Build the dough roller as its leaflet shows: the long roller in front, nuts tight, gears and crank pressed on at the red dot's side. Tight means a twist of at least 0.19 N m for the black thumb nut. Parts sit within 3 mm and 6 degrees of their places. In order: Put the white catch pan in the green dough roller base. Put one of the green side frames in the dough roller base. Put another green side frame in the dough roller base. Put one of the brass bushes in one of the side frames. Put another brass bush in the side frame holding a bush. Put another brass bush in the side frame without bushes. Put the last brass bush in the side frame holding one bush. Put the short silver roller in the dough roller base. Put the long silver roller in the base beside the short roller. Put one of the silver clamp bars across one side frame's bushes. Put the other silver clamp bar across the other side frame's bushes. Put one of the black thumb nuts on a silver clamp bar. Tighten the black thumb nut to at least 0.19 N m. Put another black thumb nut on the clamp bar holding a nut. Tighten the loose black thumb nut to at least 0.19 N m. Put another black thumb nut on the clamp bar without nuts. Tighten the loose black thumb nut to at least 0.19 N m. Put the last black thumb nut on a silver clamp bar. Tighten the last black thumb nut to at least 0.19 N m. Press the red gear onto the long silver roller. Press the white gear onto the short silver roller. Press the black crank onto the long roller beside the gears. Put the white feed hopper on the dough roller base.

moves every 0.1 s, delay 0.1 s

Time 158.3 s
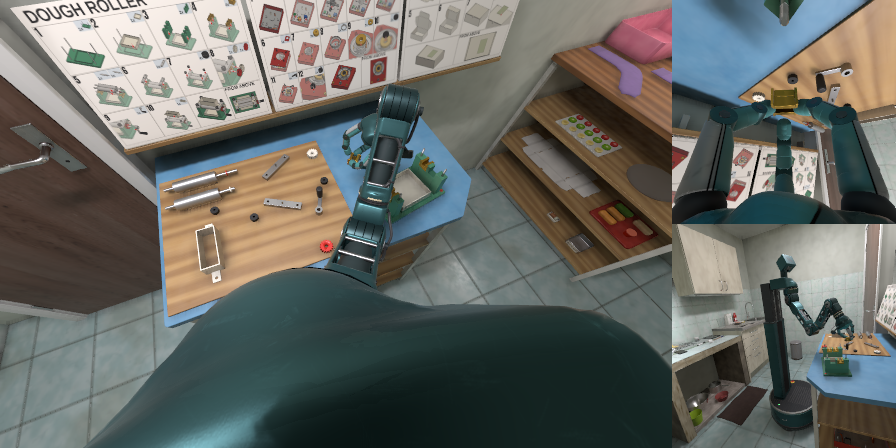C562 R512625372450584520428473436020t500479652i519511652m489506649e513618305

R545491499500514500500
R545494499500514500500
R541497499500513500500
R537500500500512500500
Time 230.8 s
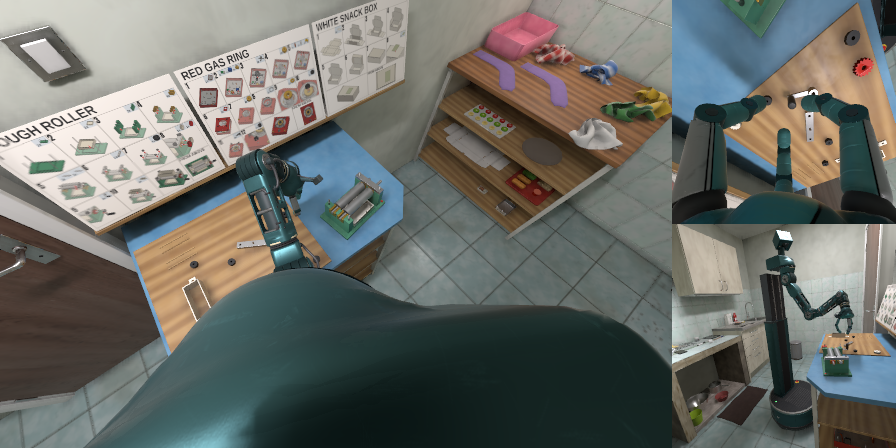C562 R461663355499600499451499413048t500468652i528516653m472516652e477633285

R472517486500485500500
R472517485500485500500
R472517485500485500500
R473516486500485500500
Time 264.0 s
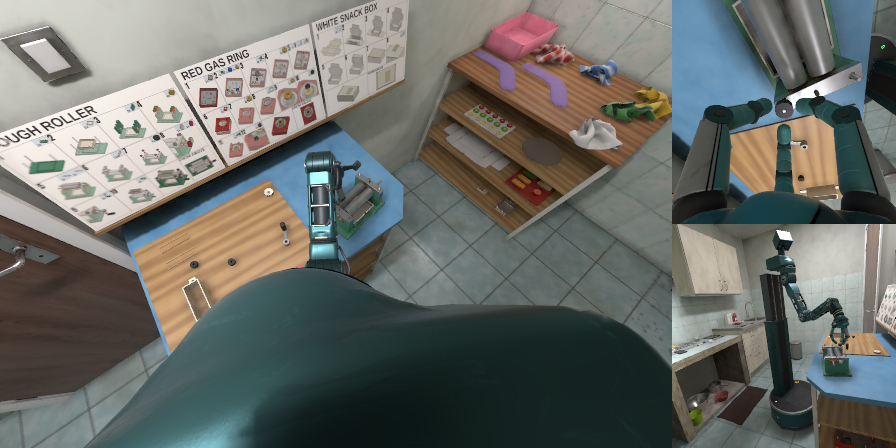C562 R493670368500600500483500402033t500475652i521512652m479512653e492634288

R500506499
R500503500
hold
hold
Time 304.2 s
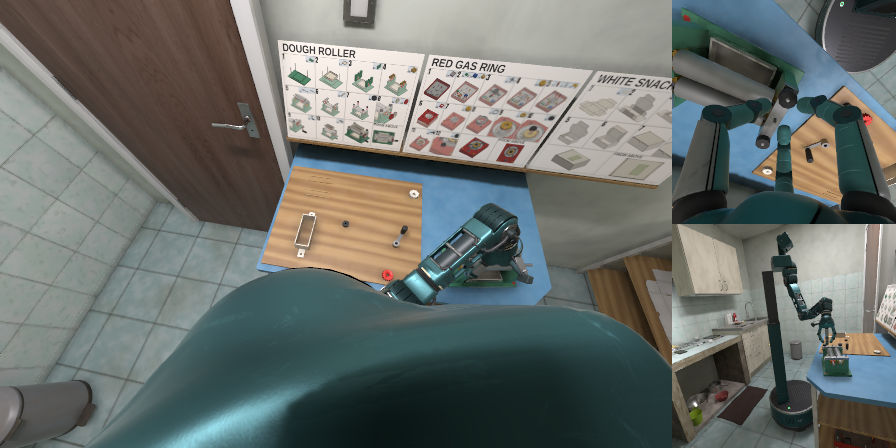C562 R597668309500600500400500504036t500474652i523513653m477513653e530632273

R500501495500483500500m501500500
R500501494500482500500t500501500
R500500494500482500500
R501501495500483500500
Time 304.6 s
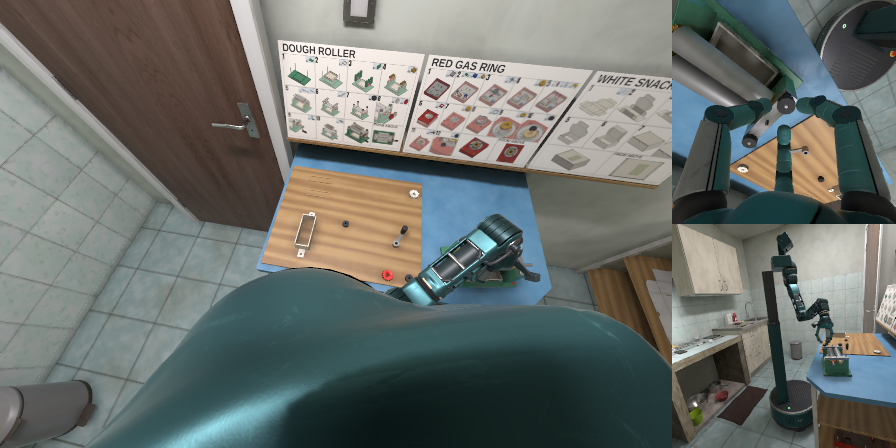C562 R598669307500600500402500479035t500475653i522513653m478513653e529634270

R500506497500490500500t500501500i499499500m501499500
R500510499
R499510500
R500506500500500500500
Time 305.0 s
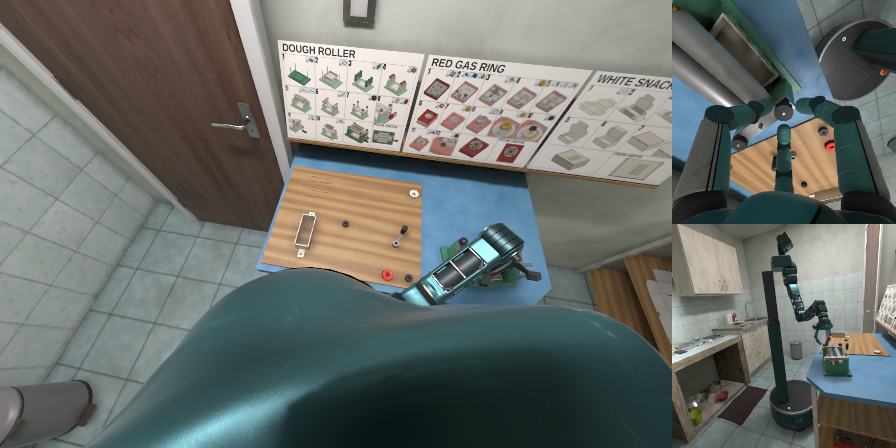C562 R598671306500600499406500467033t500476652i521512653m479512653e528635267

R500503500
hold
hold
Rt500503500i497498500m503498500
Rt500505500i495497500m505497500
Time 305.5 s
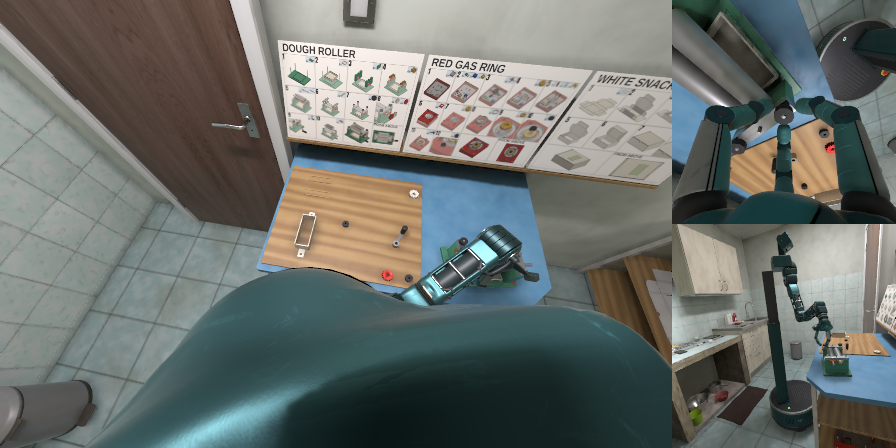C562 R598672306500600499406500467032t500476652i521512653m479512653e528635267

Rt500505500m505497500
Rt500505500i495497500m505497500
Rt500504498i494496497m507496497
Rt500511494i485491491m515491491
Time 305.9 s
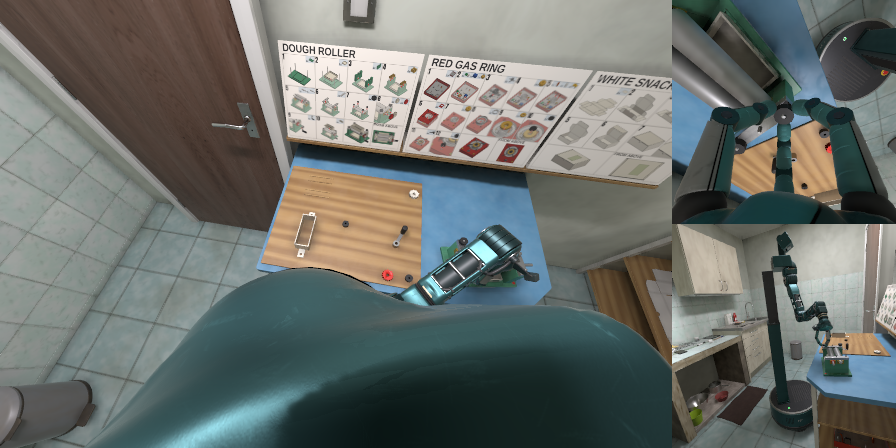C562 R598672306500600499406500467021t500481653i517510653m484509653e528635267

R500500500500503500500t500514492i481489488m519489488
R500499500500521500500t500513494i483490490m517490490
R500499500500540500500t500515493i482489489m518489489
R500499500500551500500i481489489m519489488
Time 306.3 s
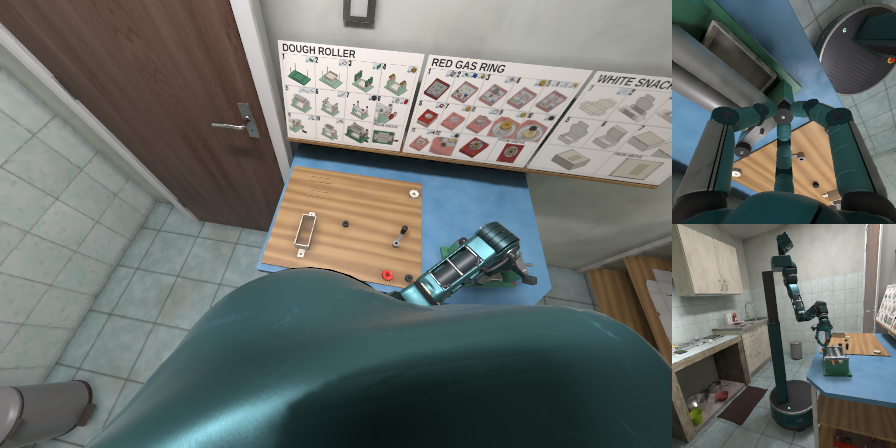C562 R597673306500600500401499485018t500482652i515509652m485508652e528635268

R500499500500553499500t500518491i479487487m522487486
R500499500500554499500t500520489i477486484m524486483
R500499500500554500500t500521489i476486483m525485482
R500499500499554500500
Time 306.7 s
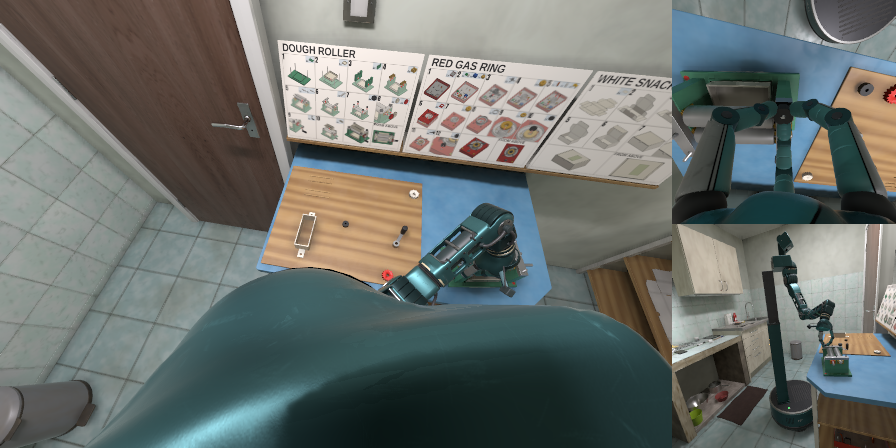C562 R597673306500600500418500557017t500482652i514508651m486508652e531631275

R500498500499550500500t500516492i482489489m519489488
R500498499499532500500t500505498i493496497m507496497
R500498499500513500500t500499500i501500500m499500500
Rt500499500
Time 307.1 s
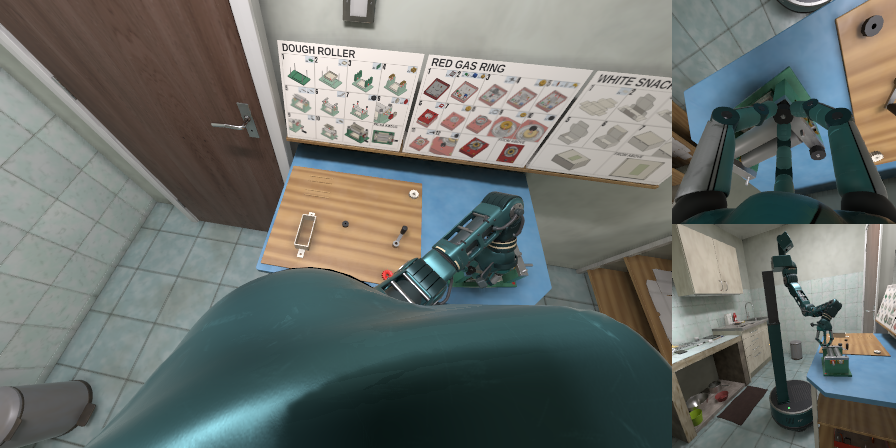C562 R597673306500600499462501592019t500482652i515509652m485509652e539623281

Rt500498499i501501499m499501499
Rt500498499i501501499m499501499
Rt500498500
Rt500500501
R500500500500496500500
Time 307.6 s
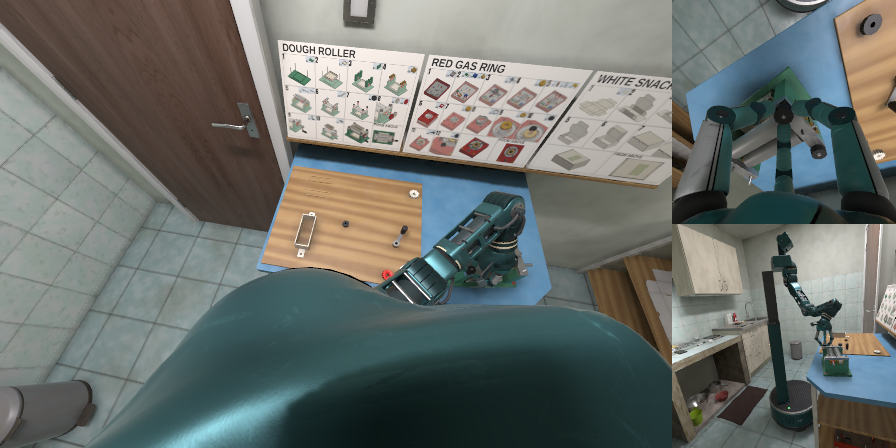C562 R598672306500600499462501593025t500479651i517510651m482510652e539622282

R500500500500479500500t500501500
R499501500500459501500
R499501500500449501500
R499500500500447500500
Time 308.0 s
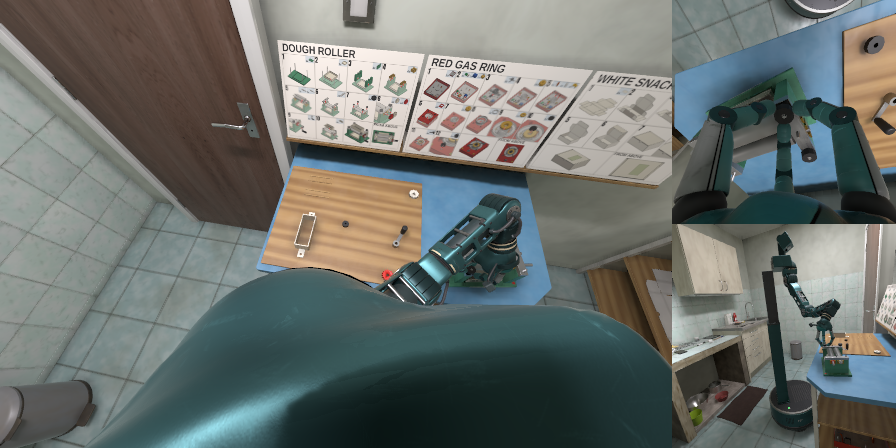C562 R598672306500600500438500578024t500479652i518510651m482510652e536626279

R500499499501447499500
R500500499501446500500
R500500499500446500500
R500500499500450500500i501500500
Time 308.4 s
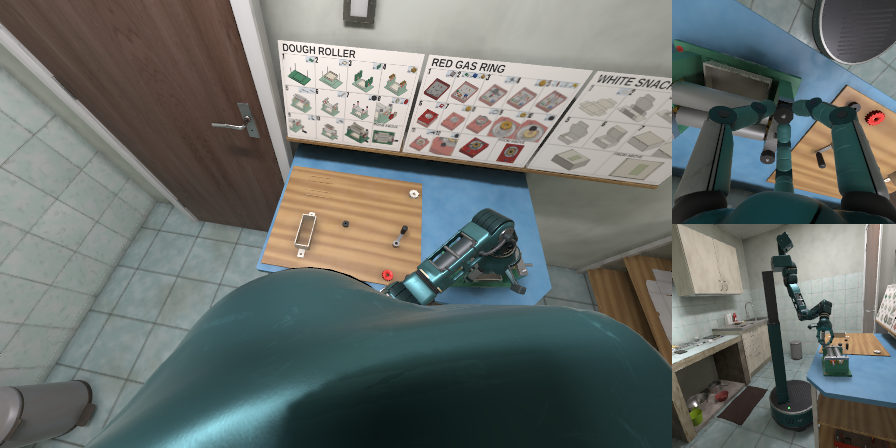C562 R598672306499600500401499514025t500479652i518510651m482510652e529633271

R500500500501468499500
Rt500499500m498501500
R500500500500498500500i501501501m498501501
Rt500501501i500500501m501499501
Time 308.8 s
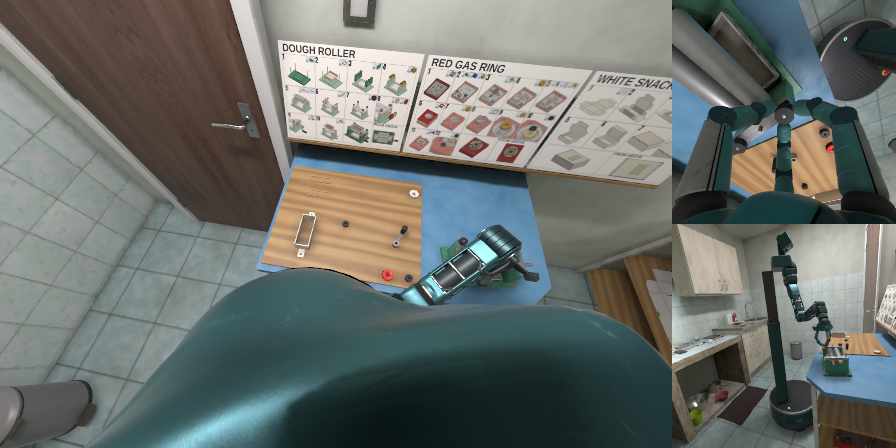C562 R598672306500600500406500467025t500479652i518511651m482510652e528635267

Rt500504501i498499501m503498501
Ri497498500m504498500
Rt500504500i496498500m504498500
Rt500504498i496498498m505497498
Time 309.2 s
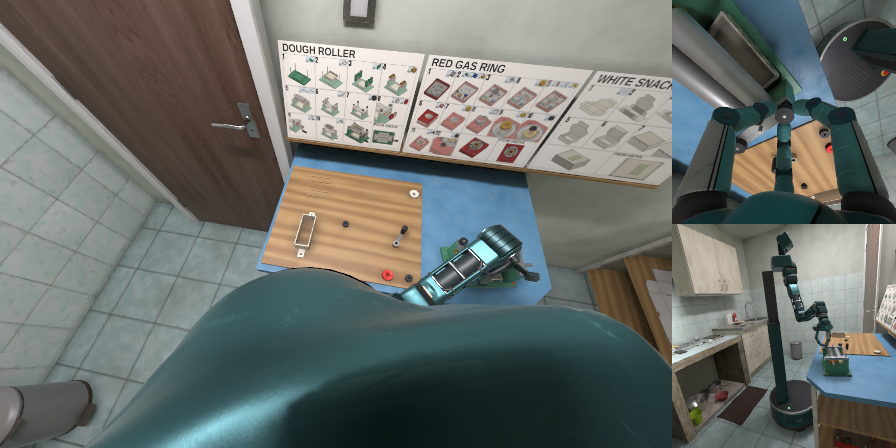C562 R598672306500600500406500467022t500481653i517510653m483510653e528635267

Rt500511494i487493493m514492492
R500500499500504500500t500517491i480489488m521488487
R499500499500521500500t500515492i482490489m519489488
R499500499500540500500t500516492i481489488m521488487
R500500500500551500500t500517491i481489488
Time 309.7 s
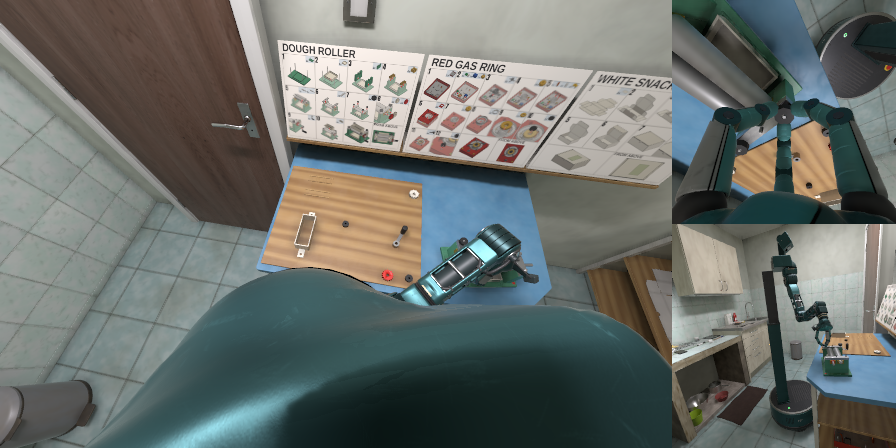C562 R597673306500600500401500485018t500483652i515509651m485509652e528634269

R500499500500553500500t500518491i480488488m522487486
R499499500499554500500
R499499500499554500500
R499499500499553500500
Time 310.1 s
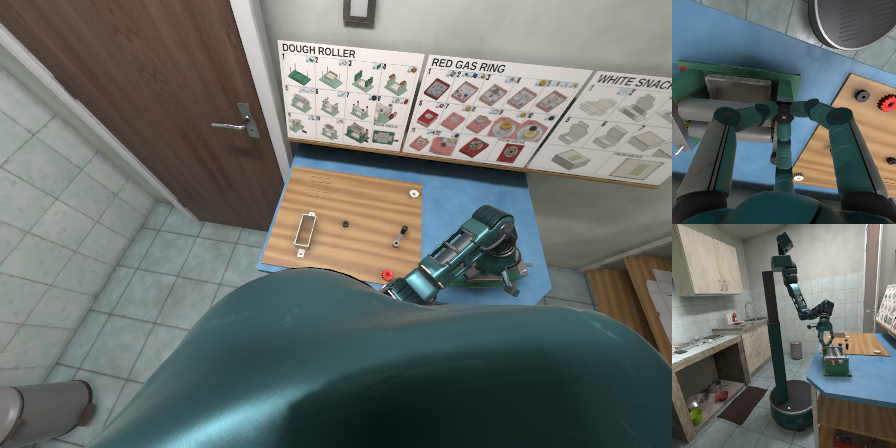C562 R598673306500600500413500549018t500483652i515509651m485509652e532630275

R499499499500550500500t500514493i485491491m517490490
R499499499500532500500t500504498i494497497m506496497
R499499500500514500500t500499500i500500499m499500500
Rt500498500i501500500m499501500
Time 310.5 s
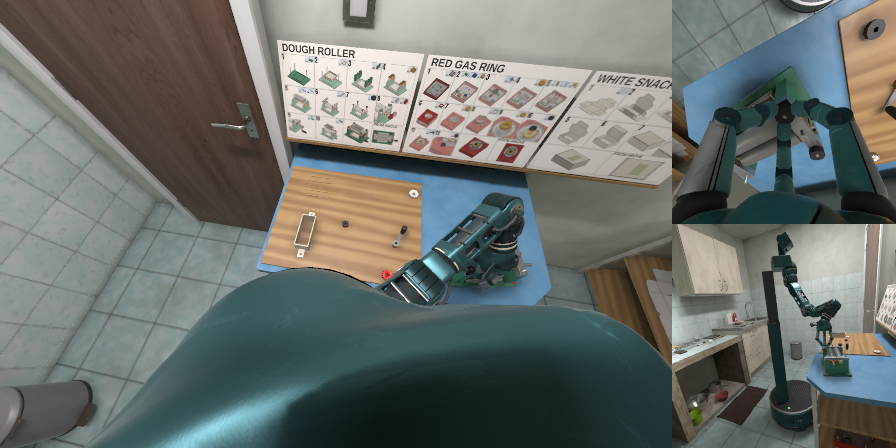C562 R598673306500600500460500592018t500483652i516509652m485509652e539623281

Rt500498500i501500500m498501500
Rt500498500i501501500m498501500
Rt500498500i502501500
Rt500498500i501500500
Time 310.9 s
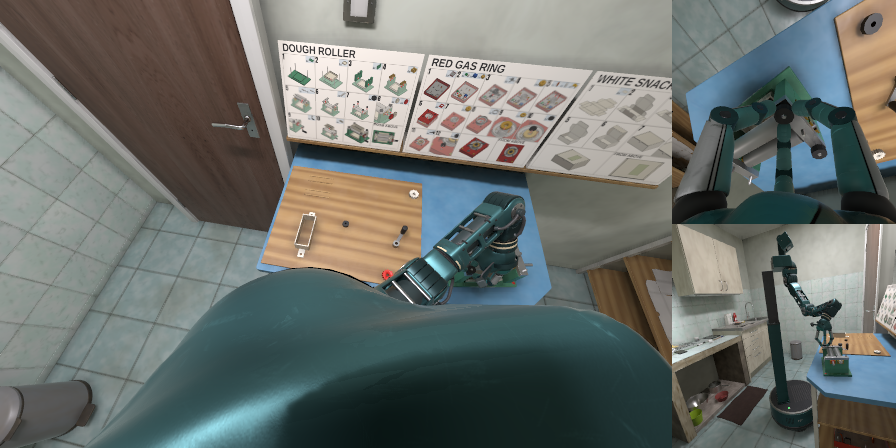C562 R598672306500600500462500593025t500479652i518510652m482510652e539622282

Rm499501500
Rt500499500i501500500
R500500500500496500500t500499500i501501501m498501500
R500500500500479500500t500499500
R499500500500459501500
R499500499500449500500
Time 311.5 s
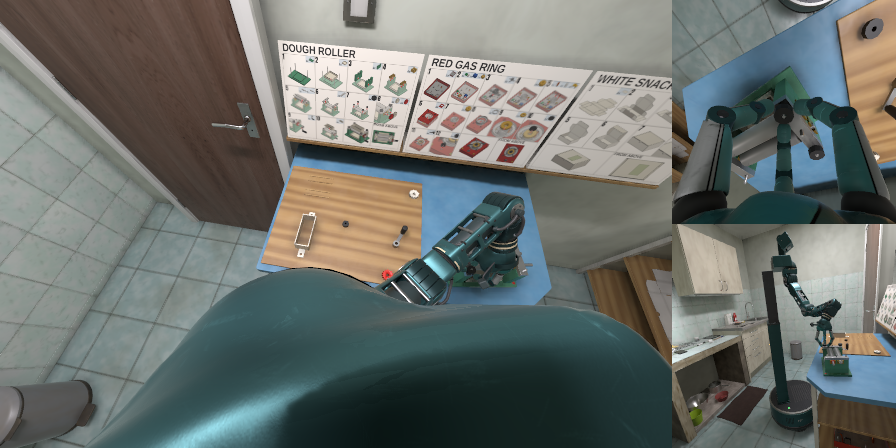C562 R598672306500600500452500588029t500477652i519511652m480511652e538624281

R499500499500447500500
R499500499500447500500
R500500499500447500500
R500500500501447500500i501500500
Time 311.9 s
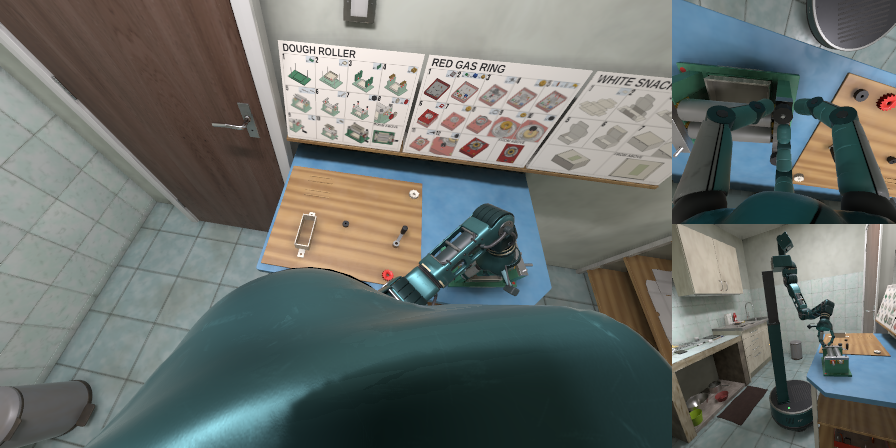C562 R598672306499600499405499532029t500477652i520511653m480512652e531632274

R501500500501450499500
R501500499501468499500
R500500499500487499500
hold
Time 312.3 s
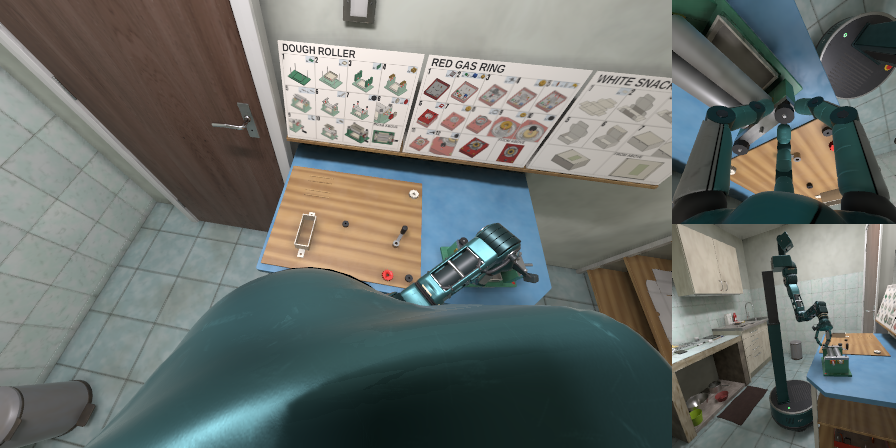C562 R598672306500600500405500467030t500477652i520512653m480512652e528635267

Rt500502500i497498500m502499500
Rt500505500i495497500m504498500
Rm504498500
Rt500505500i496497500m504497500
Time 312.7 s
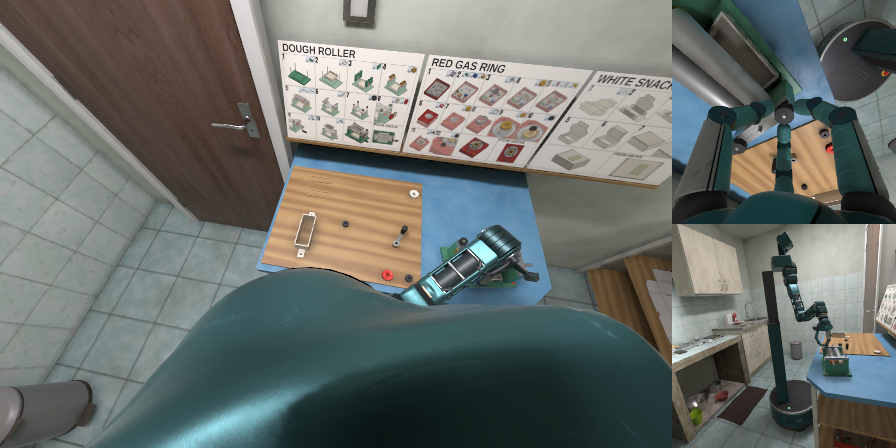C562 R598672306501600500406500467026t500479652i518510653m481511652e528635267

Rt500504499i495497498m505497498
Rt500510495i487492492m512493493
R500500500500503501500t500515492i481489488m518490489
R499500500500521501500t500513493i484491490m515492491
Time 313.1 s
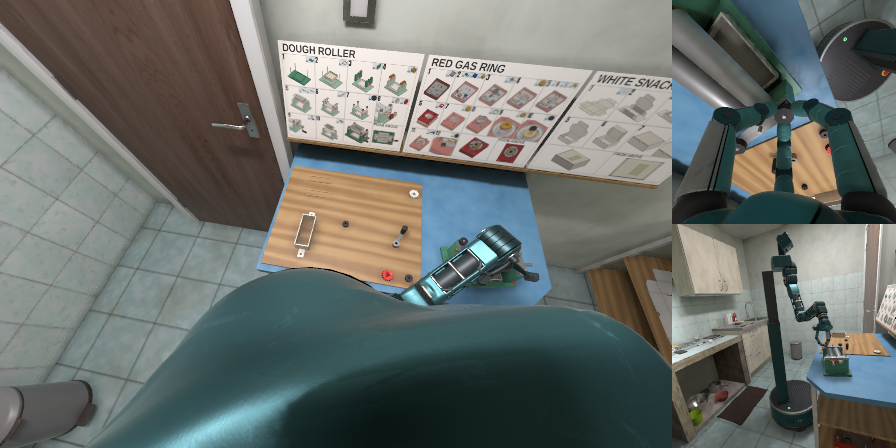C562 R598673306500600500406500467019t500482652i515509652m485509652e528635267

R499499500500540500500t500512494m514492492
R499499500500551500500t500513493i483490489m516491490
R499499501500554499500t500516491i480488487m520488487
R499499502499555499500t500519490i477487485m525486484
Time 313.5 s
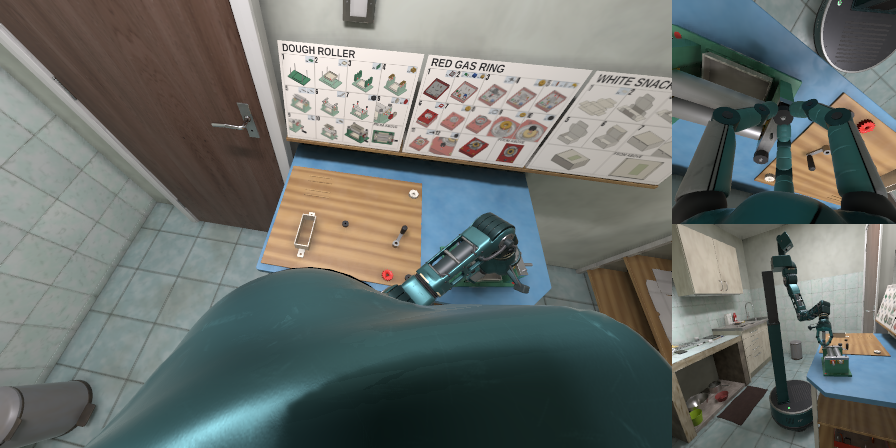C562 R597673306499600500402499521018t500483651i514508651m484509652e529633271

R500499502499555500500t500521488i475485482m527484481
R501499500499555500500t500524487m525485482
R501499499499551500500t500524487m524486483
R501498498499534500500m524485483
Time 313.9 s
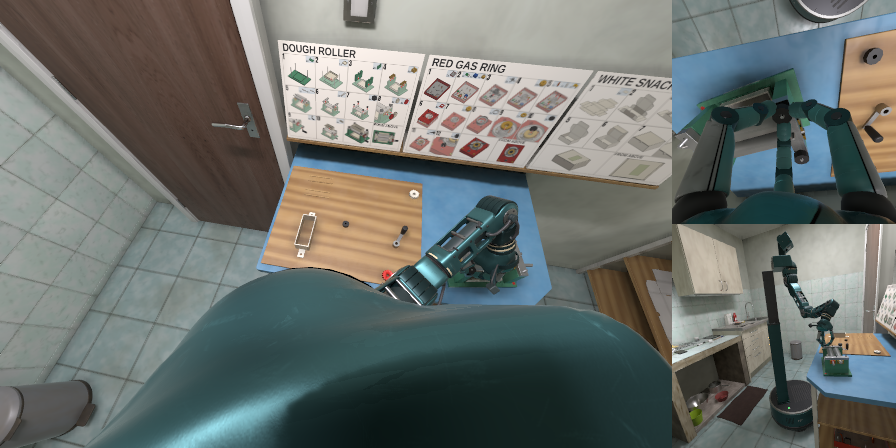C562 R597673306500600500443500582017t500481652i513508651m486508651e536626279

R500498498500515500500
R500499498
Rt500523487i474484482m524485483
hold
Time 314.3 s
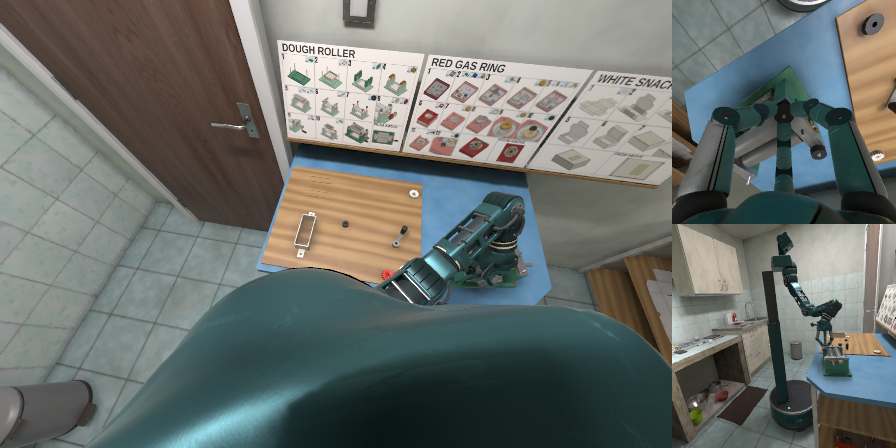C562 R598673306500600500461500592017t500483651i515509651m486508651e539622282

hold
Rt500521488i473483482m523485484
Ri474483482m523485484
Ri474483482m523486484
Ri474483482m523486484
Rt500516492i480487488m518489489
Rt500506498i493495497m506496497
Rt500499500i501500500m499500500
Rt500499500
Rt500498499i501501499m499501499
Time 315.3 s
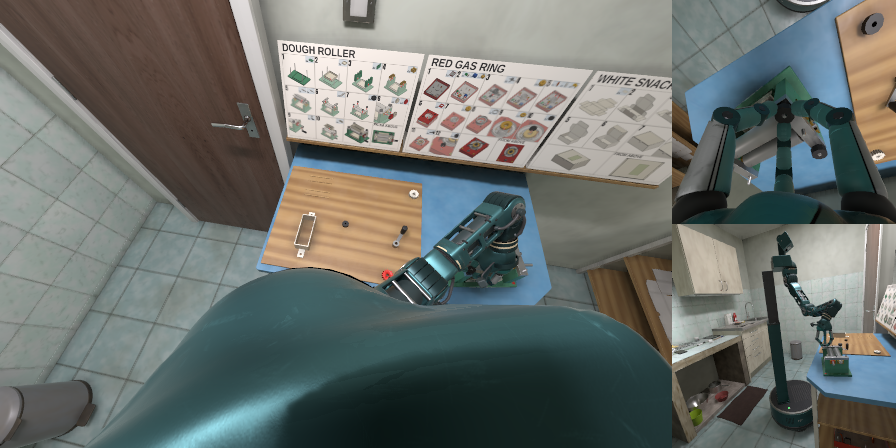C562 R598673306500600500462500592020t500482652i516509652m485509651e539622282

Rt500498499i502501499m499501499
Ri502501500
hold
R500499500500497500500
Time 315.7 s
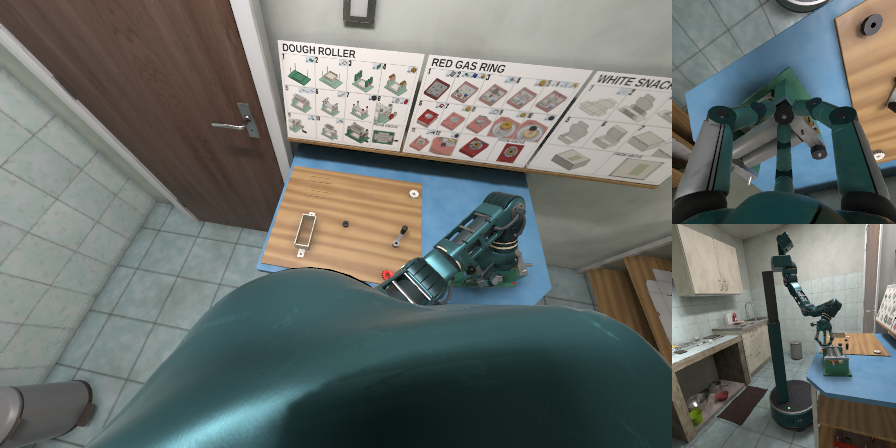C562 R598673306500600500462500592025t500479651i518510651m483510651e539622282

R499500500500479500500
R499500500500459500500
R499500500500449500500
R500499500500447500500
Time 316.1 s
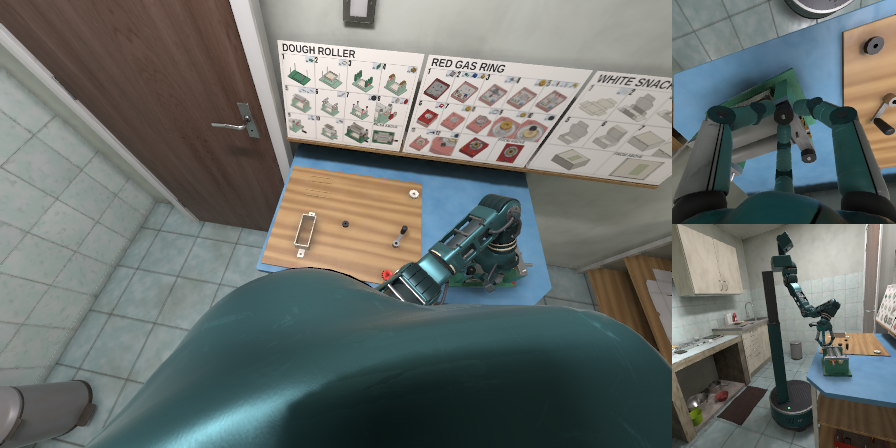C562 R597673306500600500438500578025t500479651i519511652m483510651e536626279

R500500499500447500500t500499501m499501501
R500500499501446500500
R500500499501447500500
R500500499500451499500i501501501m499501501
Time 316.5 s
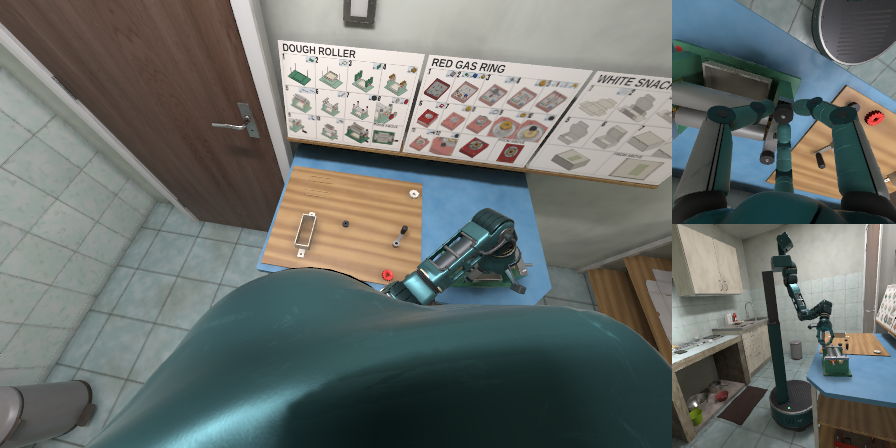C562 R598672306499600499401499514026t500478652i519511652m482510651e529633272

R500500500500468499500t500499501
R500500500501487500500t500499500
Rt500499500m499501500
R500500500500500500500t500503500i497498500m502499500
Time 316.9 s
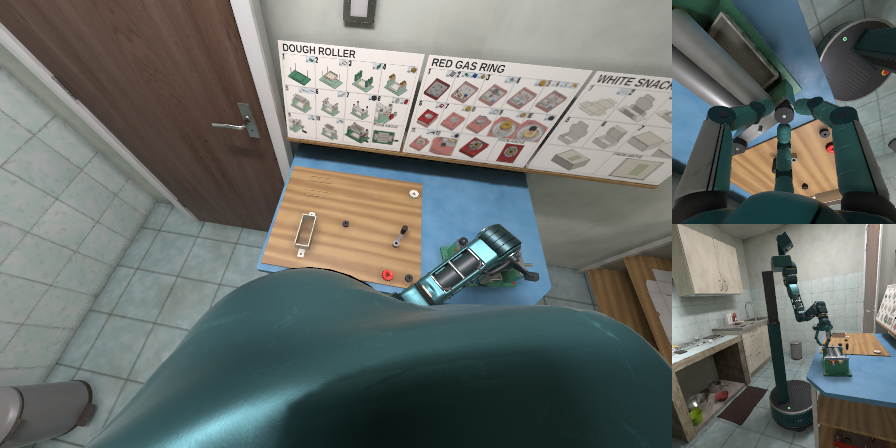C562 R598672306500600500406500467029t500477653i520511653m481511652e528635267

R500500500t500505500i495497500m504498500
hold
Rt500504500i496498500m504498500
Rt500506497i491495495m507496496
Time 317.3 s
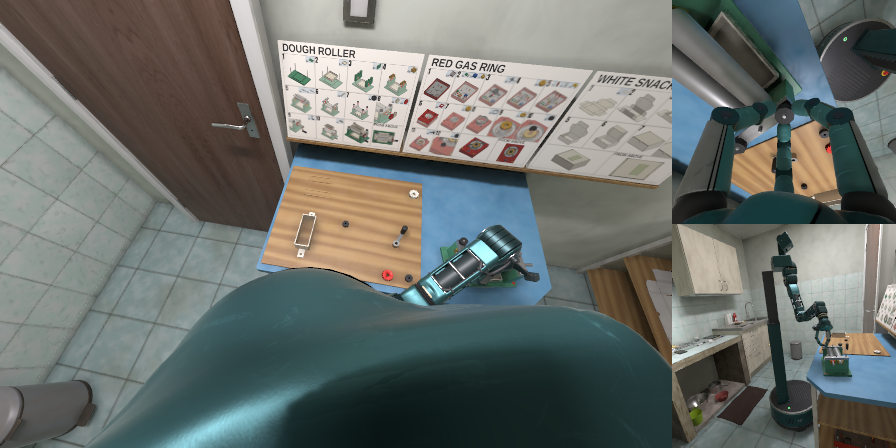C562 R598672306500600500406500467022t500481653i517510653m483510652e528635267

Rt500512494i484491491m515492492
R499501500500504500500t500513493i483490489m516491490
R499500500500521500500i484491491m514492492
R499500500500540501500i484491491m514492492
R499500501500551500500t500515492i481489488m518490489
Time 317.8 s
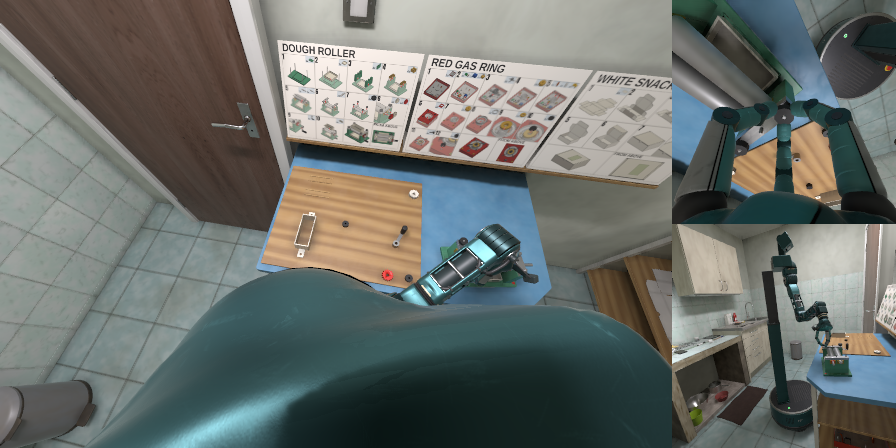C562 R598673306500600500403500477018t500482652i515509652m485509652e527635268

R499499502500554500500t500517491i479488486m522487486
R501499501499555499500t500521489i476486483m524486484
R502499500499555500500t500524487i475485482m524486483
R499500499499555500500i472483480
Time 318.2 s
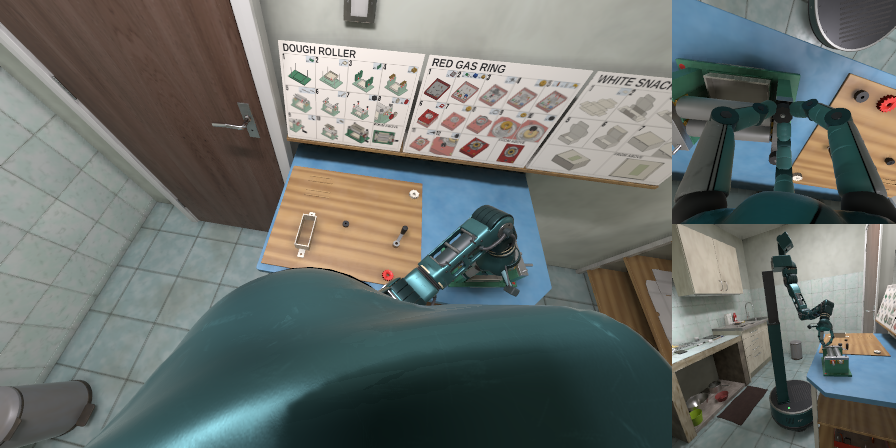C562 R598673306500600500412500548018t500482652i515509652m487508651e532630275

R499499501500551500500t500521488
R500499501499534500500i474484481m526485482
R501499499499515500500i476486483m525485483
hold
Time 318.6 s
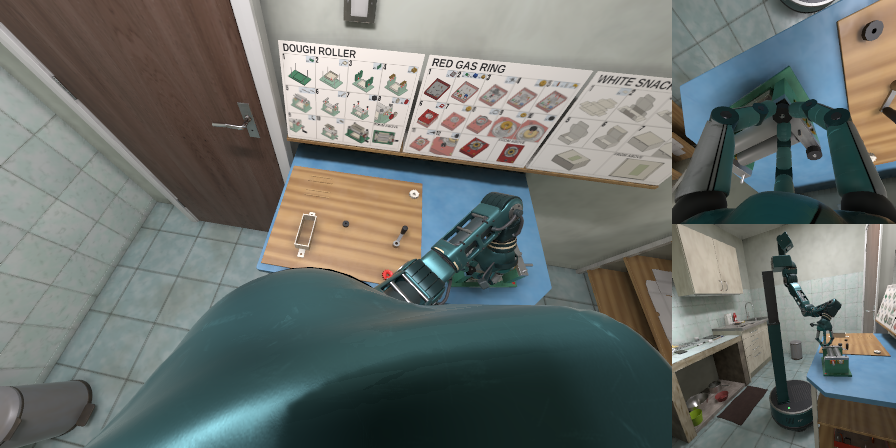C562 R598673306500600500459500591017t500481652i513508651m486508651e539623281

Rt500524487i474484482m524485483
hold
hold
Rt500523487i474484481m523485483
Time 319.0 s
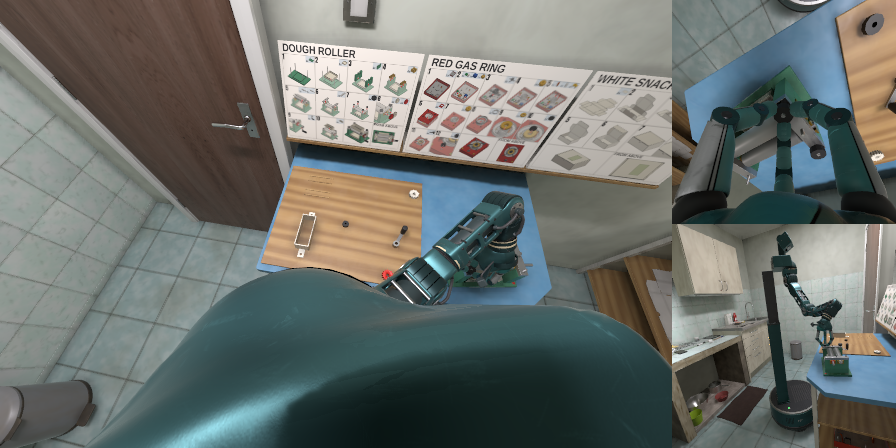C562 R598673306501600499461501592017t500482652i515508651m486508651e539622282

Ri474484482m523485484
Rt500522488i474484482m523485484
Ri474483482m523485484
Rt500517492i480487488m518489489
Rt500506498i493495497m506496497
Rt500499500i501500500m499500500
R499500499t500499500
Rt500498499i501500499m499501499
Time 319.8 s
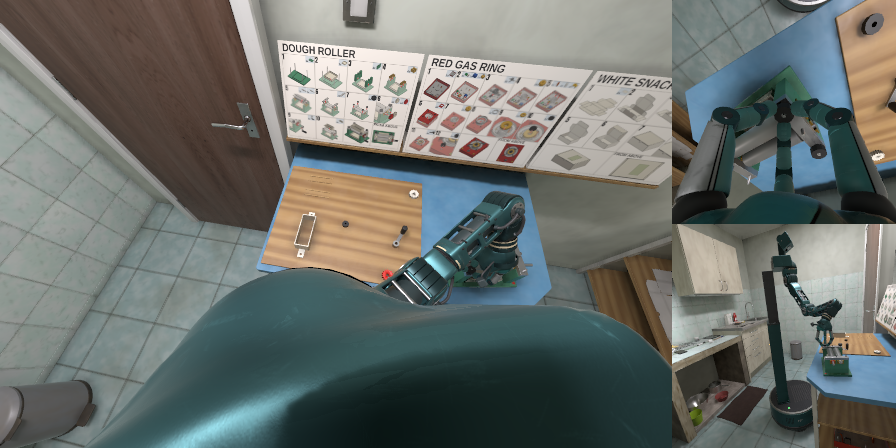C562 R598672306500600499461501592020t500481652i516509652m485509651e539622282

Rt500498499i501501499m499501499
hold
Rt500499500
R500499500
R500495500
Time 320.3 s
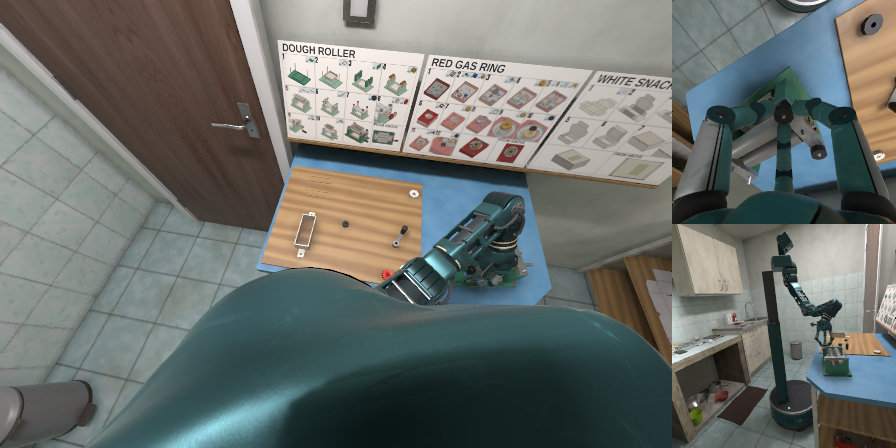C562 R598673306500600499462501592025t500478651i517510651m483510651e539622282

R500489500i501501500m499500500
R502484500500498499500
R505481501501496499500t500499501i502501501m498501501
R506482501500496498500t500498501i502501501m498501501
